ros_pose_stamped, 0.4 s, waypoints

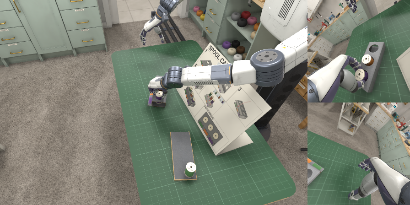R 666 -181 957, -14 3 -99, 96 -26 -14, 89, tips 15 -5 124, 21 99 126, 4 99 126, -12 99 122, -27 98 106. L 689 103 839, 0 -1 -100, -54 84 0, 31, tips 15 -24 124, 24 -70 125, 6 -69 125, -10 -43 56, -22 -42 51. Base. Camera 842 777 1593, -12 -63 -76, -98 18 0
right_pose: {position: {x: 0.6659, y: -0.1808, z: 0.9565}, orientation: {x: -0.792, y: -0.606, z: 0.045, w: 0.055}}
right_gripper: {position: 0.0888}
right_thumb: {thumb_x: 0.0152, thumb_y: -0.0051, thumb_z: 0.1245}
right_index: {index_x: 0.0206, index_y: 0.0986, index_z: 0.1257}
right_middle: {middle_x: 0.0038, middle_y: 0.0988, middle_z: 0.1256}
right_ring: {ring_x: -0.0125, ring_y: 0.0986, ring_z: 0.1217}
right_little: {little_x: -0.0275, little_y: 0.0978, little_z: 0.1057}
left_pose: {position: {x: 0.6885, y: 0.1029, z: 0.8387}, orientation: {x: 0.283, y: -0.959, z: 0.003, w: 0.002}}
left_gripper: {position: 0.0308}
left_thumb: {thumb_x: 0.0145, thumb_y: -0.0237, thumb_z: 0.1242}
left_index: {index_x: 0.0243, index_y: -0.0699, index_z: 0.1251}
left_middle: {middle_x: 0.0065, middle_y: -0.0690, middle_z: 0.1249}
left_ring: {ring_x: -0.0102, ring_y: -0.0426, ring_z: 0.0557}
left_little: {little_x: -0.0217, little_y: -0.0415, little_z: 0.0512}
base: {forward: 0.0000, left: 0.0000, turn_left: 0.000}

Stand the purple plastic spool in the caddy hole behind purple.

right_pose: {position: {x: 0.6662, y: -0.1809, z: 0.9564}, orientation: {x: -0.792, y: -0.606, z: 0.045, w: 0.055}}
right_gripper: {position: 0.0893}
right_thumb: {thumb_x: 0.0152, thumb_y: -0.0061, thumb_z: 0.1244}
right_index: {index_x: 0.0205, index_y: 0.0990, index_z: 0.1256}
right_middle: {middle_x: 0.0039, middle_y: 0.0995, middle_z: 0.1254}
right_ring: {ring_x: -0.0125, ring_y: 0.0988, ring_z: 0.1216}
right_little: {little_x: -0.0277, little_y: 0.0991, little_z: 0.1051}
left_pose: {position: {x: 0.6886, y: 0.1028, z: 0.8386}, orientation: {x: 0.283, y: -0.959, z: 0.002, w: 0.002}}
left_gripper: {position: 0.0481}
left_thumb: {thumb_x: 0.0156, thumb_y: -0.0139, thumb_z: 0.1243}
left_index: {index_x: 0.0239, index_y: -0.0806, index_z: 0.1252}
left_middle: {middle_x: 0.0064, middle_y: -0.0795, middle_z: 0.1249}
left_ring: {ring_x: -0.0102, ring_y: -0.0426, ring_z: 0.0587}
left_little: {little_x: -0.0217, little_y: -0.0405, little_z: 0.0531}
base: {forward: 0.0000, left: -0.0001, turn_left: 0.000}
